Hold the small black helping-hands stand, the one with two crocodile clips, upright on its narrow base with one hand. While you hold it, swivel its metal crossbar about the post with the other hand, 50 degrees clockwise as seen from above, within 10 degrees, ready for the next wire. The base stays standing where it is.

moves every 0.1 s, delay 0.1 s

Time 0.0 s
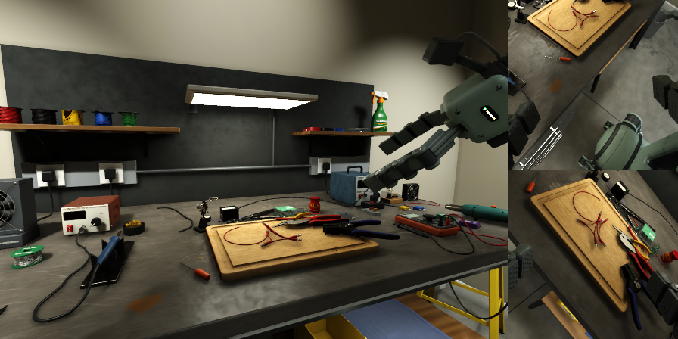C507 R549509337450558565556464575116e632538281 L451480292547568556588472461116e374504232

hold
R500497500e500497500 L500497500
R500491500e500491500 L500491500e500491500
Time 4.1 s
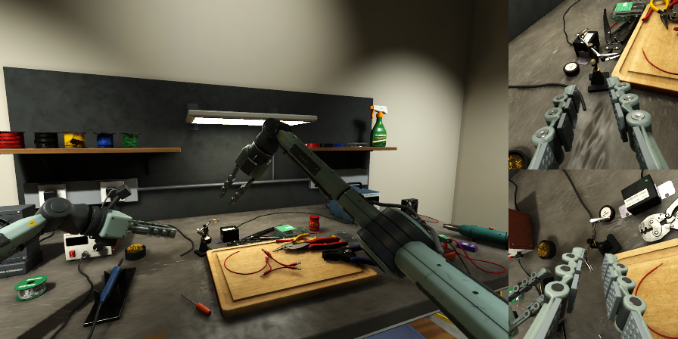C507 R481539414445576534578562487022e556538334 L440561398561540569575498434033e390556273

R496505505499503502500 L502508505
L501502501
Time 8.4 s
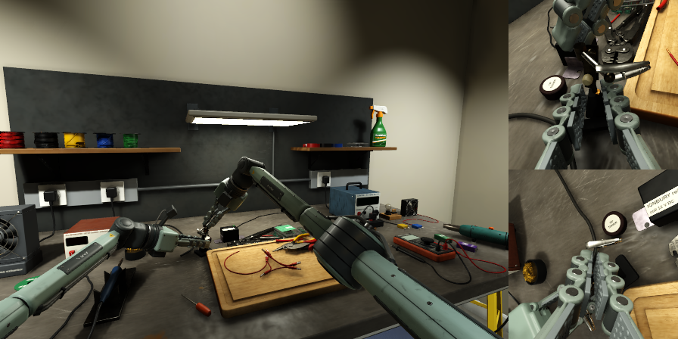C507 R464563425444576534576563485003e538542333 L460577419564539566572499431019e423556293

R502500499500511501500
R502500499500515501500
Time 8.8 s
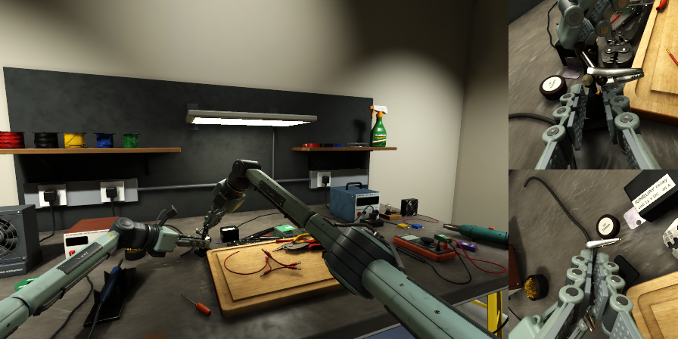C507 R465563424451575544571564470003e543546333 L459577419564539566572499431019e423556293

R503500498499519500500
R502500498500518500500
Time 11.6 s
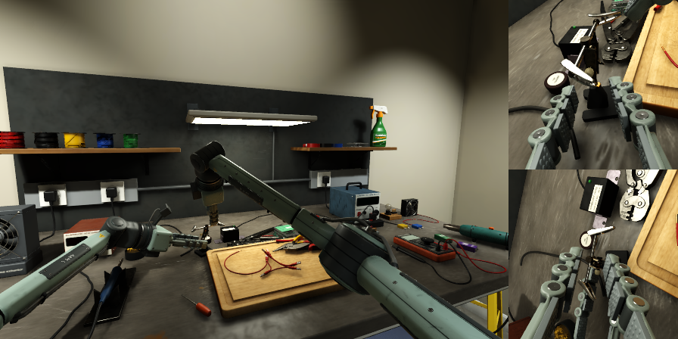C507 R469553414489575565537564432026e541544333 L457575416563539567573500431037e414558289

R503475479 L471472470
R503484486e504489500 L476471475
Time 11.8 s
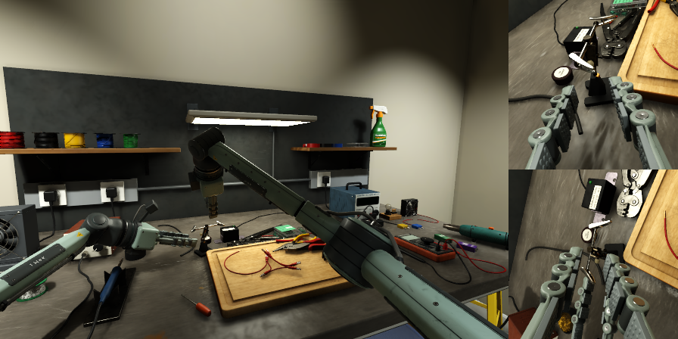C507 R470544406489575565537564432026e543541334 L449570408563539567573500432037e403559283

R501493494e503492500 L481473481e479489487
L488480488e487489492
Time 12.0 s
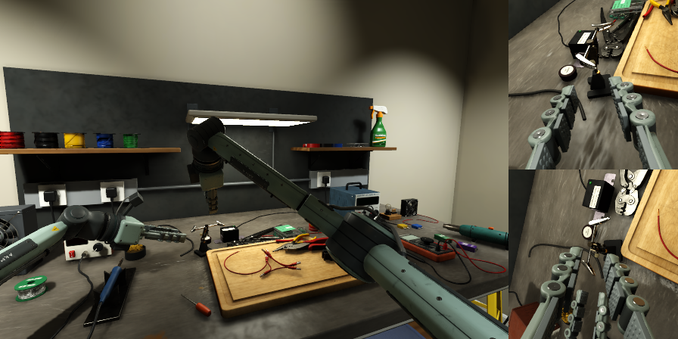C507 R471540403490575565537564432026e543539334 L443563402563539567573500432037e396557278

L496491495
hold
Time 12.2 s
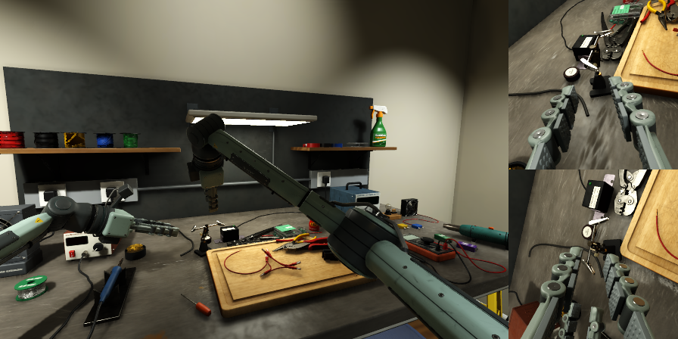C507 R471540402490575565537563432026e544538334 L440558399563539567573500431037e393555276

hold
hold
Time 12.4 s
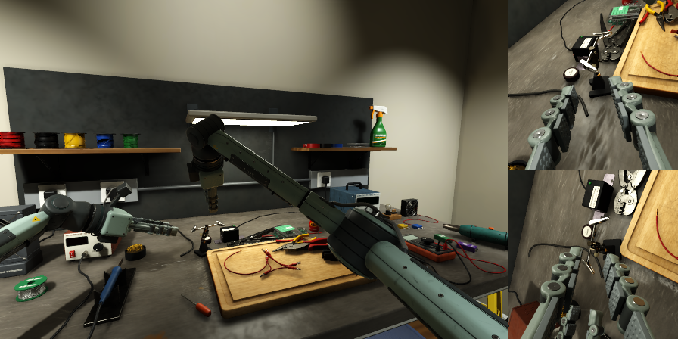C507 R471540403490576565537563432026e544538333 L440558399563539567573500431037e393555276

L500499500
hold
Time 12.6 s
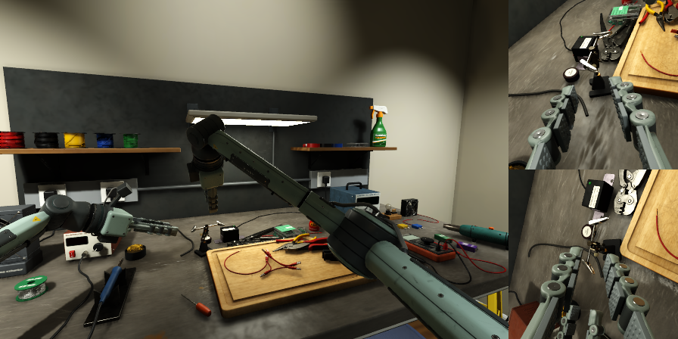C507 R471540403490576565537563432026e544538333 L440558399563539567573500431037e393555276

hold
hold
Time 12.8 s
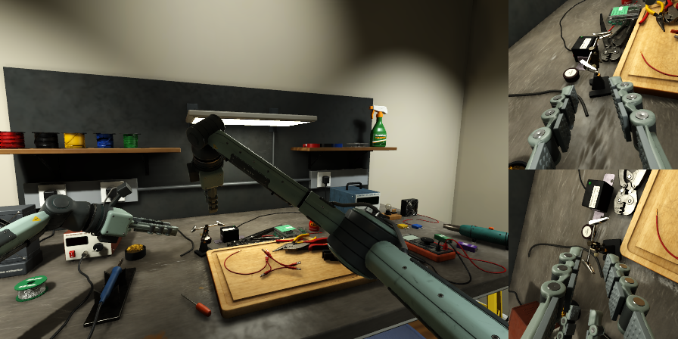C507 R471540403490576565537563432026e544538333 L440558399564539567572500431037e393555276

hold
hold
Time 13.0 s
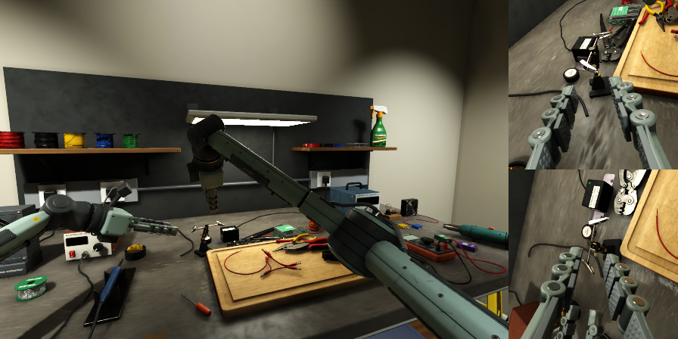C507 R471540403490576565537563432026e544538334 L440558399564539567572500431037e393555276

hold
hold
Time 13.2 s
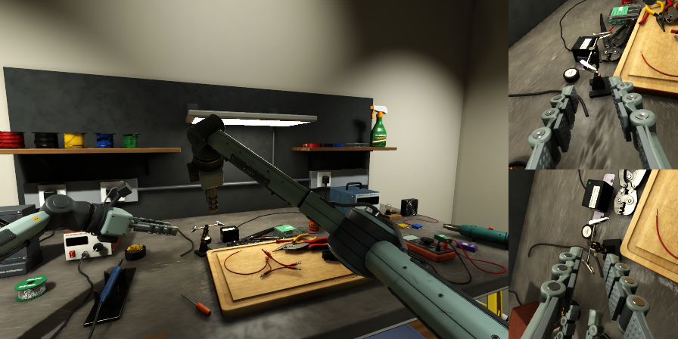C507 R471540403490576565537563432026e544538334 L440558399564539567572500431037e393555276

done
